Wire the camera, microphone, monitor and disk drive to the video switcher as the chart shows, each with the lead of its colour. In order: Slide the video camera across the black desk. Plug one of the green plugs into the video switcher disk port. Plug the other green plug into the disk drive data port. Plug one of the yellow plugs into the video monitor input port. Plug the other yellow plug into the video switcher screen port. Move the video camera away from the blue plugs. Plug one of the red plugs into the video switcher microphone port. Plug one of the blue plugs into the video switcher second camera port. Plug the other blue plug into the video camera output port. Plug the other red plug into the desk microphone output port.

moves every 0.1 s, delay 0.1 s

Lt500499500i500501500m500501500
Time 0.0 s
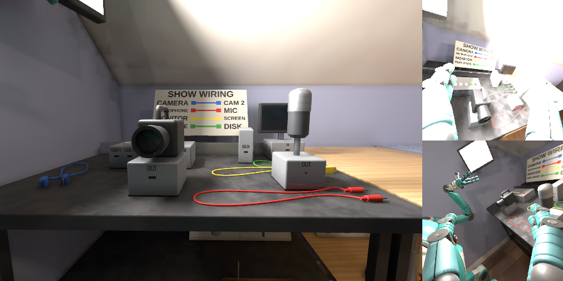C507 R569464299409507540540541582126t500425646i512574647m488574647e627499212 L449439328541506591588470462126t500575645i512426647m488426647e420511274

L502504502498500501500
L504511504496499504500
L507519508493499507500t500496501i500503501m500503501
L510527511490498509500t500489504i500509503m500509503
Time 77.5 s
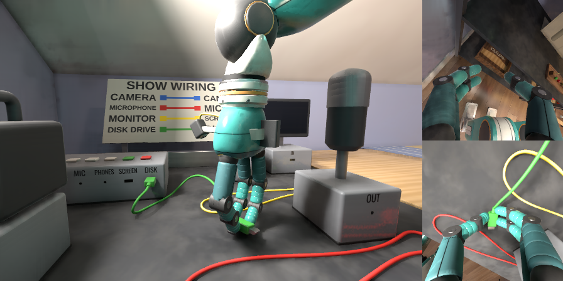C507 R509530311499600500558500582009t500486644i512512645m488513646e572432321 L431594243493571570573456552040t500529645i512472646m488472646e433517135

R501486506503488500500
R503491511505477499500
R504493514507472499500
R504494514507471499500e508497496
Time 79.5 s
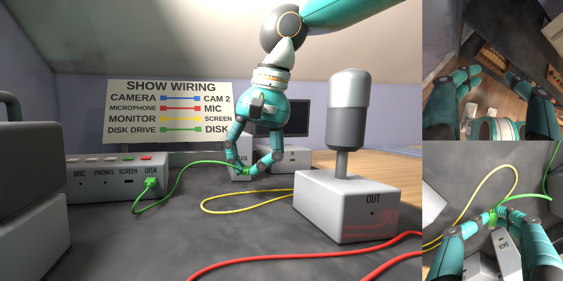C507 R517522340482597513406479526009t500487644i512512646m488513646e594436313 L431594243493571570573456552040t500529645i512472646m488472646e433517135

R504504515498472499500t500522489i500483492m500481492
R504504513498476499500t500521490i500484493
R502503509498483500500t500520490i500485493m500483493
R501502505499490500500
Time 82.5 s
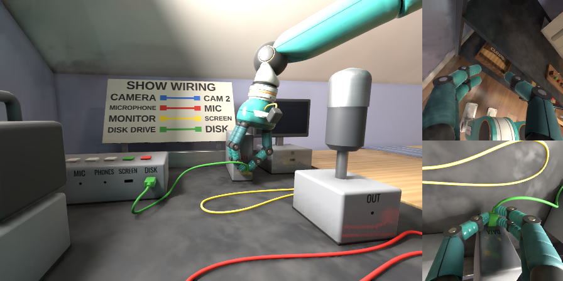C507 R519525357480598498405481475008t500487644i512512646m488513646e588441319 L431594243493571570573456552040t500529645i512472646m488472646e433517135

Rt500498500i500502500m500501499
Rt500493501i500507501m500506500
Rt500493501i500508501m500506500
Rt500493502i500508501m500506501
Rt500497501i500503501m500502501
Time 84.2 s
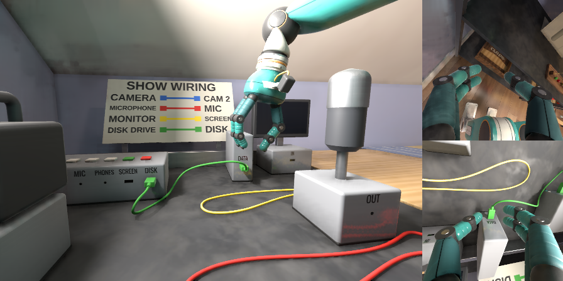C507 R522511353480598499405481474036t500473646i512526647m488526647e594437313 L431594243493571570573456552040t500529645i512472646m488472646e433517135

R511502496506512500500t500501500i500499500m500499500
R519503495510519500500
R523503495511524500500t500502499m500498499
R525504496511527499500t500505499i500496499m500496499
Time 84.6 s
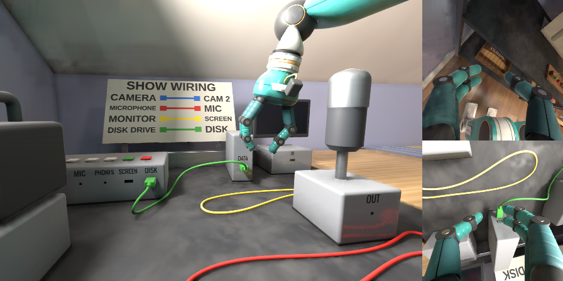C507 R528512351482598513402483492035t500474646i512525647m488525647e600437309 L431594243493571570573456552040t500529645i512472646m488472646e433517135

R525505497510528498500t500501500i500499500m500499500
R526505499507528498500t500505499i500496499m500496499
R527505502505529499500t500501500i500498500m500498500
R530506504502529500500t500506498i500495499m500495499
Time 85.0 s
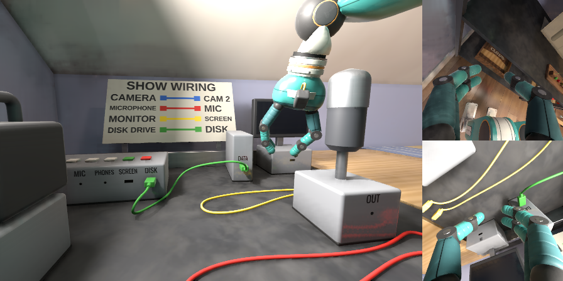C507 R539514351494595531406484531028t500477645i512523646m488522646e608439303 L431594243493571570573456552040t500529645i512472646m488472646e433517135

R532507504499528501500t500499500i500500501m500501500
R535508503497527501500t500499501i500500501m500500501
R537508502495526502500i500501500
R538508501491525503500
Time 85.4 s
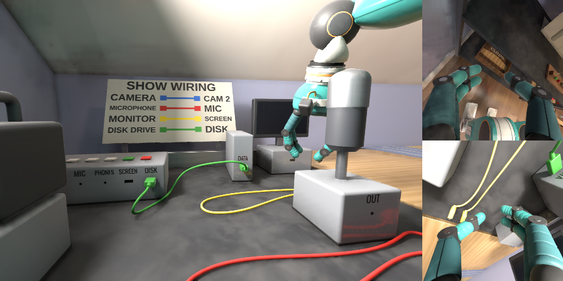C507 R553517352506595530426484566026t500478645i512522647m488521647e612442300 L431594243493571570573456552040t500529645i512472646m488472646e433517135

R538508501489524502500
R534508501488521502500
R528506501489517502500
R520504501492512501500
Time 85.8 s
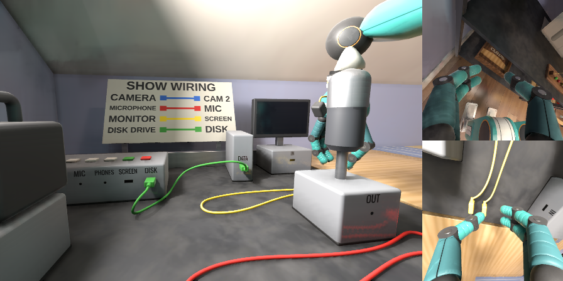C507 R569520352509599511453494588026t500477646i512521646m488521647e616445296 L431594243493571570573456552040t500529645i512472646m488472646e433517135

R512503501495508500500
R505501500497504500500
hold
R500500500
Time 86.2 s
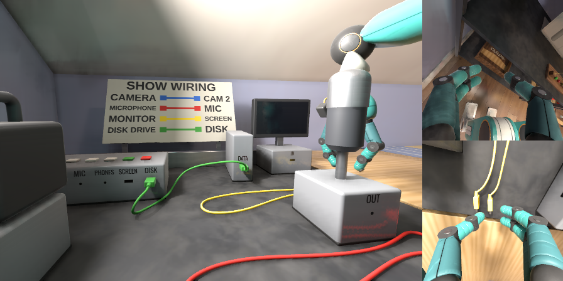C507 R573521352509600503462501593026t500477646i512521646m488521647e616445296 L431594243493571570573456552040t500529645i512472646m488472646e433517135

hold
R500501501499500499500t500502500i500498501m500498500
R499503502493501498500t500505498i500497499m500495498
R498506503486501498500t500504500i500497500m500496500
R496508504480502497500t500506499i500496499m500495499e469494531
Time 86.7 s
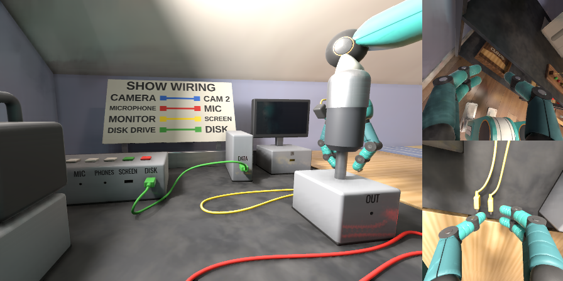C507 R573522353511599496463508593021t500480645i512519646m488518646e614445299 L431594243493571570573456552040t500529645i512472646m488472646e433518135

R495510505477503496500t500513495i500490497m500490497e460495536
R495511505477503496500t500503500i500496500m500497500
R496514504480503496500t500501500i500499500m500499500
R497514502488502498500t500509497i500493498m500492498
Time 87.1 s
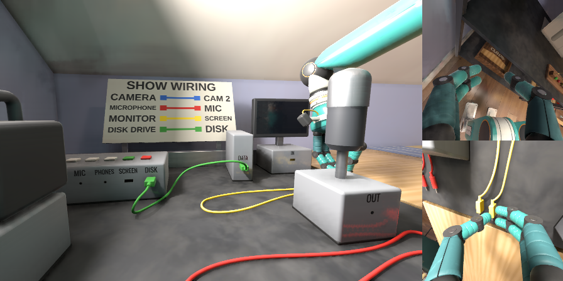C507 R571526354515592464468539586007t500488643i512513645m488512645e599444313 L431594243493571570573456552040t500529645i512472646m488472646e433517135

R499510501t500500501i500499500m500499500
R500505500t500508497i500493498m500493498
Rt500492503i500504502m500505502
Rt500492503m500505502
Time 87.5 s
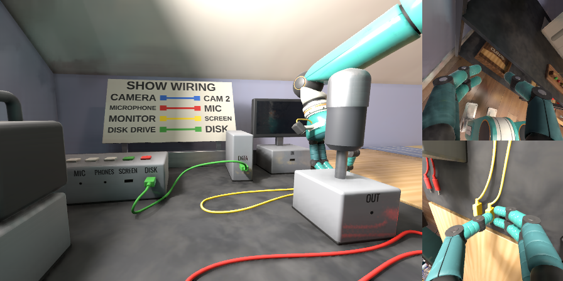C507 R571529354516589457470546584000t500492642i512509644m488508644e592447318 L431594243493571570573456552040t500529645i512472646m488472646e433517135

R501502500500500500500t500490504
Rt500493503i500502501
Rt500495502
hold
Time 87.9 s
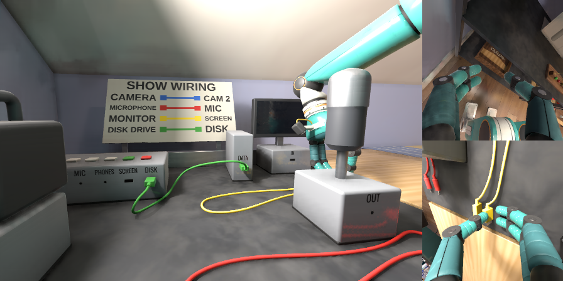C507 R571529354516589457470546583013t500483646i512514646m488513646e592447318 L431594243493571570573456552040t500529645i512472646m488472646e433517135

Rt500499501
Ri500501500m500502500
R501502498
R502503496t500502499i500502500m500502500
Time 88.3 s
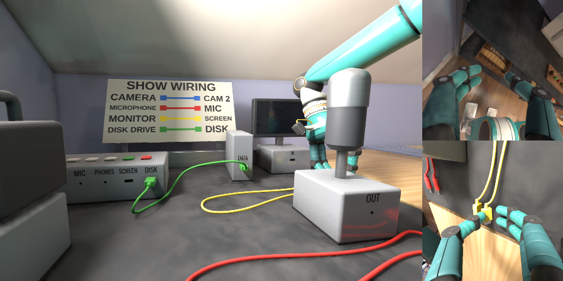C507 R571529354516589457470546583018t500479647i512514646m488514647e592447318 L431594243493571570573456552040t500529645i512472646m488472646e433517135

R502503495501500500500
R502503495502500500500t500503498m500501500
R502501495504500501500t500502499
R503501495507500503500i500501500m500501500
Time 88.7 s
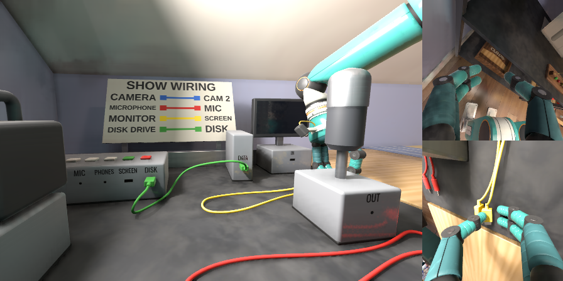C507 R572530352516589458470545584017t500482646i512516646m488516647e594447317 L431594243493571570573456552040t500529645i512472646m488472646e433517135

R502501496510500504500
R501501498514500505500t500499500i500501500m500502500
R500501500516500506500i500501500m500501500
R500501501518500507500t500501500i500500501
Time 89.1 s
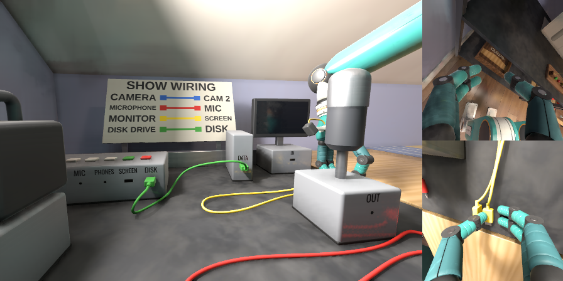C507 R572531351510596474467528590018t500482646i512517646m488517647e603445310 L431594243493571570573456552040t500529645i512472646m488472646e433517135

R500502502519500507500i500499500m500499500
R500504502518500506500t500502499i500496500m500496500
R500506503511500504500i500494500m500495500
Rt500502499m500495500
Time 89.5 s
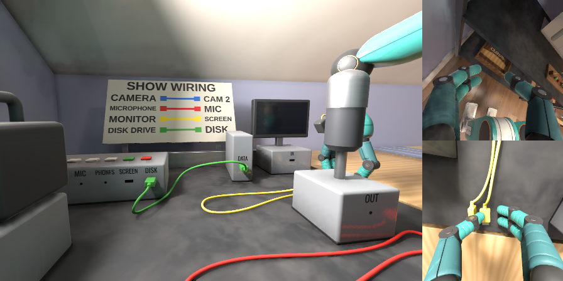C507 R572530352501600499466502594020t500478646i512515647m488515647e614446300 L431594243493571570573456552040t500529645i512472646m488472646e433517136

R500507503501500501500t500501500i500495500m500495500
Rt500501500i500494500m500495500
R500507502t500501500i500494500m500495500
Rt500501500i500494500m500495500
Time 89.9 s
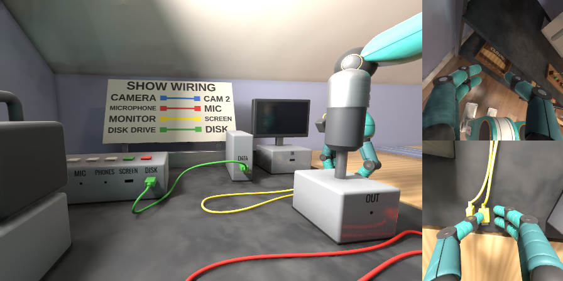C507 R572530352500600500466500594016t500476646i512509647m488510647e616446298 L431594243493571570573456552040t500529645i512472646m488472646e433517136

Rt500503499i500497499m500498499
Rt500514496i500491495m500492496
Rt500525490i500484490m500484491
Rt500533484i500479487m500479487
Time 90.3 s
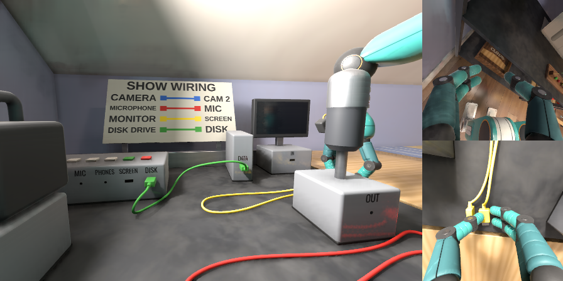C507 R572531352500600500466500594005t500480644i512501644m488503645e615446298 L431594243493571570573456552040t500529645i512472646m488472646e433517136

Ri500482489m500484490
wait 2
R500502501
R500499501
R500498503
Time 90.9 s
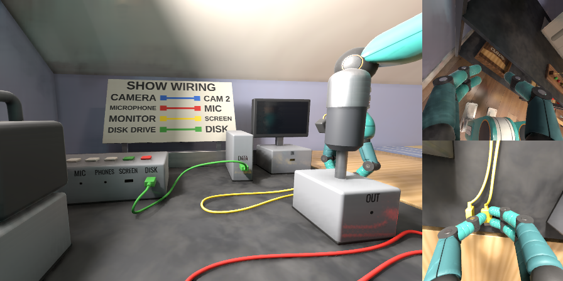C507 R572531352500600500466500594003t500481644i512501644m488501644e616446298 L431594243493571570573456552040t500529645i512472646m488472646e433517135

R499498504
R498500504
R498500504
hold
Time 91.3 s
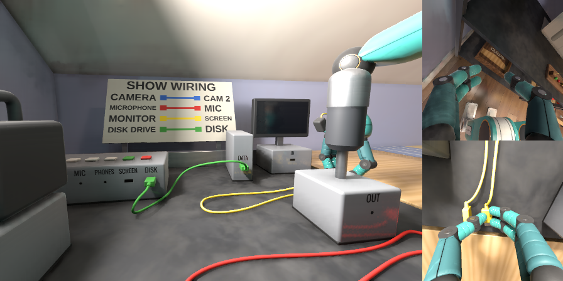C507 R571530353500600500466500594003t500481644i512502645m488502644e615446298 L431594243493571570573456552040t500529645i512472646m488472646e433517135

hold
hold
Rt500525487i500484490m500486491
R500499500t500515495i500497497m500498498
R501498498t500502500i500512501m500512502
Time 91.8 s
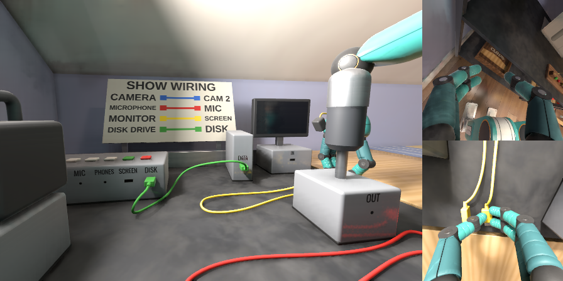C507 R571530354500600500466500594003t500482643i512502645m488502644e615446299 L431594243493571570573456552040t500529645i512472646m488472646e433517135

R502499495t500496502i500517502m500517503
R503500494t500493503i500517502m500517502
R502501494t500494502i500510501m500510501
R501502496t500498501m500503500
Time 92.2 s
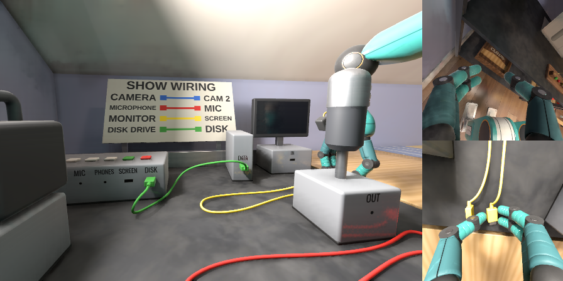C507 R572530352500600500466500594022t500480645i512519647m488519647e616446297 L431594243493571570573456552040t500529645i512472646m488472646e433517135

R501504499
R500505500
R500504500i500499500
R500503500
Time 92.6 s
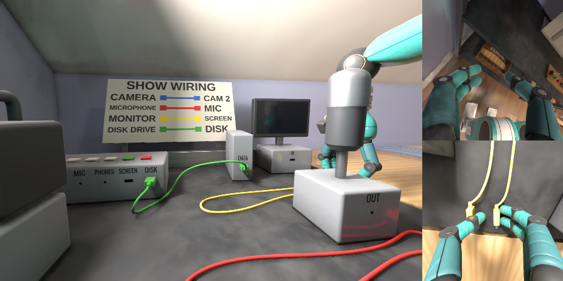C507 R572531351500600500466500594024t500479646i512521646m488520647e616447297 L431594243493571570573456552040t500529645i512472646m488472646e433517135

hold
hold
hold
R499492502496500499500t500501500i500499500m500499500
R498485505491500497500t500504500i500497500m500497500
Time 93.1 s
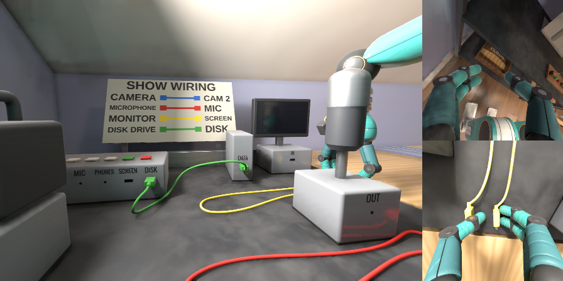C507 R572532351500600500466500594024t500479646i512520646m488520646e616447297 L431594243493571570573456552040t500529645i512472646m488472646e433517135

R497487509484501494500t500508498i500495499m500495499e471490529
R496494511478501492500t500504500i500497500m500497500
R495499512476501492500t500505498i500496499m500496499
R495504510477501492500t500514494i500489496m500489496
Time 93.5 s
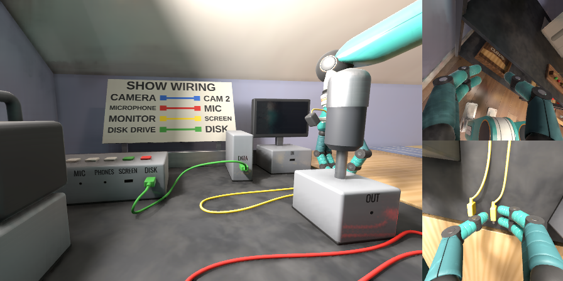C507 R571527354508597479468523592015t500484645i512516646m488516646e605444308 L431594243493571570573456552040t500529645i512472646m488472646e433517135

R497507506486500495500t500503499i500498500m500498500
R498508502t500509497i500494498m500493498
R501505499t500492504i500504503m500504503
hold
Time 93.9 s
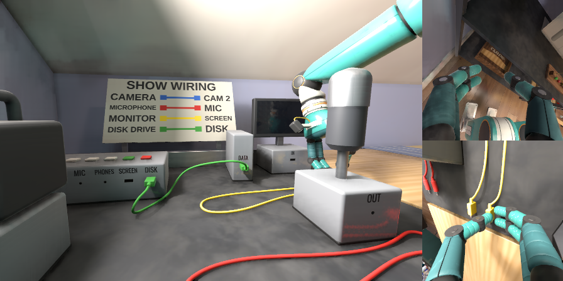C507 R570529356514589457470545584002t500492642i512511645m488511645e591447319 L431594243493571570573456552040t500529645i512472646m488472646e433517135

Rt500491504i500504502
Rt500493502
Rt500495502m500501500
hold
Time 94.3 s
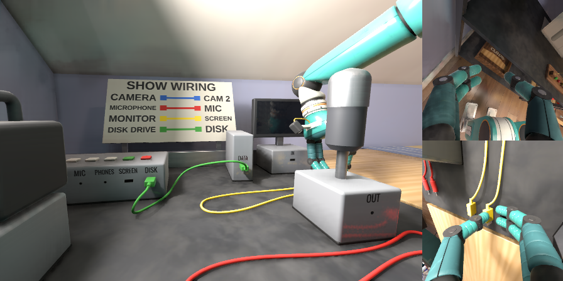C507 R570529356514589458470545584012t500484645i512514647m488514647e591447319 L431594243493571570573456552040t500529645i512472646m488472646e433517135

hold
R501502499i500501500m500501500
R502502497500500500500t500500499i500502500m500502500
R502502495t500501499
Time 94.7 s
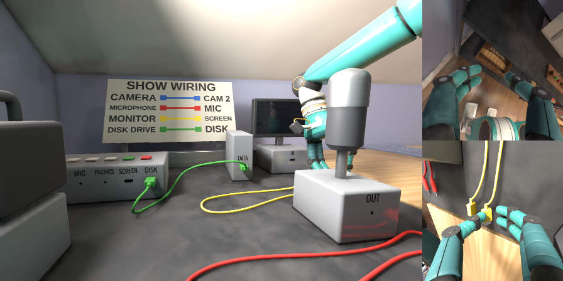C507 R570529356514590458470545585016t500481647i512514647m488514647e592448319 L431594243493571570573456552040t500529645i512472646m488472646e433517135

R502501494
R502501494503501501500t500501499
R503501494506501502500i500501500m500501500
R503501494510500503500
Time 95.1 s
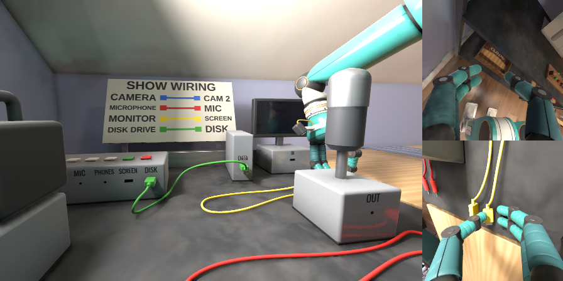C507 R571530354514590459471543585017t500482646i512516647m488516647e594447317 L431594243493571570573456552040t500529645i512472646m488472646e433517135

R503501493513500504500t500499500i500501500m500501500
R502501493516500506500i500501500
R502501494518500507500t500501500i500500499
R502501494519500507500t500501500i500499500
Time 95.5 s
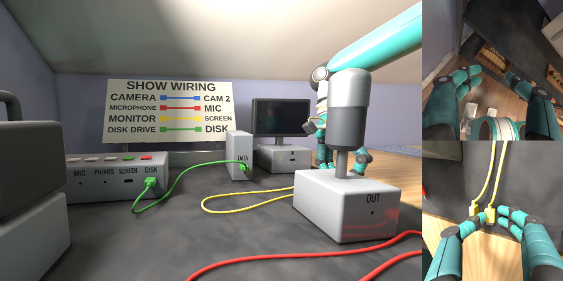C507 R572531351508597476469525592018t500482645i512517647m488517647e606445308 L431594243493571570573456552040t500529645i512472646m488472646e433517135

R502502494517500506500t500504500i500496500m500495500
R501503497511500504500t500504500
Rt500503501i500495500m500494500
R500503501t500503501i500495500m500494500
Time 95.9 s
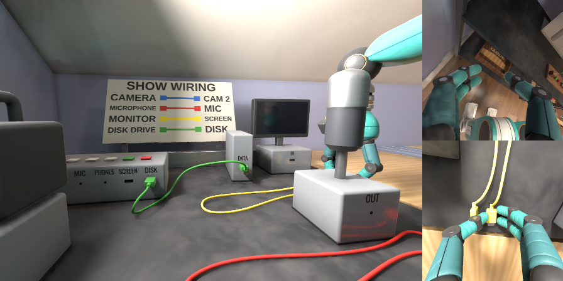C507 R572531350500600500468500595011t500485645i512514647m488514647e617447296 L431594243493571570573456552040t500529645i512472646m488472646e433517136

Rt500504501i500495500m500499500
Rt500505500i500499500
Rt500506500i500501500m500500499
Rt500506499
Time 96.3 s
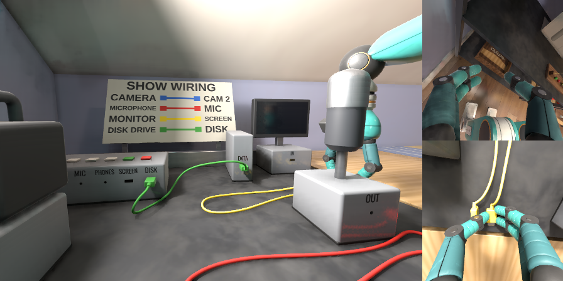C507 R572530350500600500467500595008t500487646i512511647m488513648e617447296 L431594243493571570573456552040t500529645i512472646m488472646e433517136

Rt500507499
Rt500496499i500502499m500502499
R501507501t500495499
R501508500t500495499
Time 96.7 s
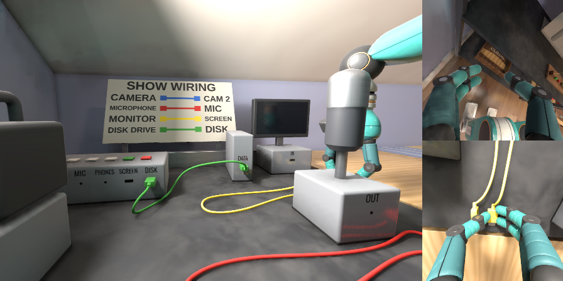C507 R572531350499600500467500595009t500487645i512513646m488514647e617447296 L431594243493571570573456552040t500529645i512472646m488472646e433517136

Rt500492500i500506500m500505500
R501506500t500491501i500507500m500505500
R501506500t500491502i500507501
R501504500m500501500
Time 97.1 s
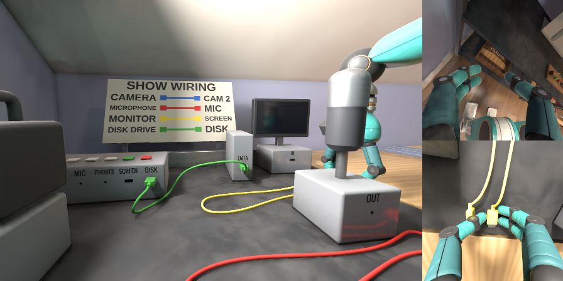C507 R572532349499600500468500595021t500480645i512518646m488518646e617447296 L431594243493571570573456552040t500529645i512472646m488472646e433517135

Rt500500501i500499500
Ri500498500m500499500
Rt500501500i500497499m500498499
Rt500512496i500489497m500489497
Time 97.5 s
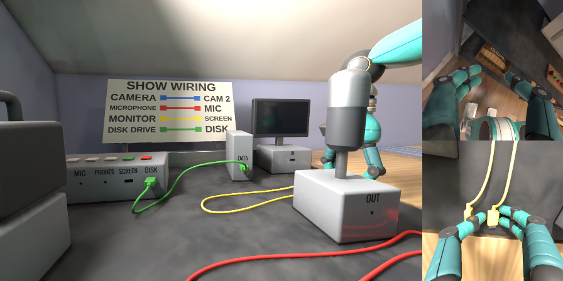C507 R572532349499600500468500595021t500480645i512519646m488518646e617447296 L431594243493571570573456552040t500529645i512472646m488472646e433517135

Rt500522490i500482493m500482493
Rt500519491i500485494m500485494
Rt500512496i500492497m500490497
Rt500505499i500497500m500495499
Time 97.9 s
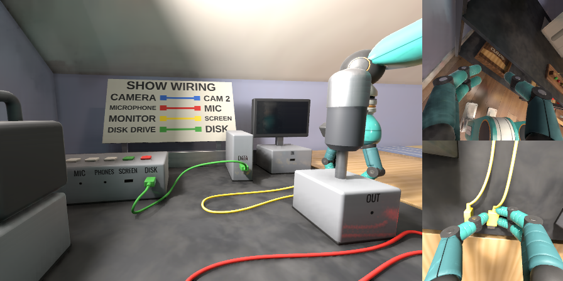C507 R572533349500600500468500595012t500485643i512513645m488515645e617447296 L431594243493571570573456552040t500529645i512472646m488472646e433517135

Rt500503499i500499500m500496499
Rt500503499m500496499
Rt500505499i500497499m500495499
Rt500515494i500490496m500487496
Rt500525487i500481492m500479491
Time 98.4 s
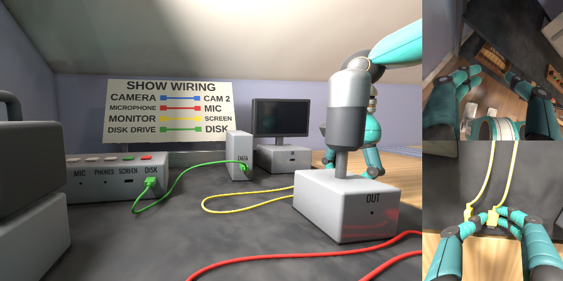C507 R572532349500600500468500595013t500484644i512514645m488515646e617447296 L431594243493571570573456552040t500529645i512472646m488472646e433517135

Rt500529484i500478490m500476489
Rm500476489
R500497500
R500492500m500475489
